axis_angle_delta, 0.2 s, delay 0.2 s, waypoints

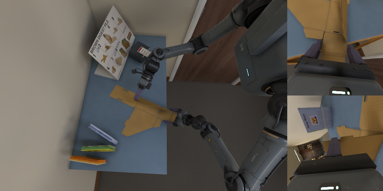R 568 87 968, 39 76 -52, -15 -51 -85, 0. L 352 152 840, 70 -32 -64, -41 -91 1, 83. Base. Camera 529 421 1828, 0 -38 -93, -100 -5 2

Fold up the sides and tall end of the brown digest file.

right position: 0.6 1.3 -0.9; rotation: -0.40 0.72 0.56 0.2
left position: 0.0 0.0 0.0; rotation: 0.32 -0.02 -0.95 0.9; gripper: 7.7
base: 0.0 0.0 0.0
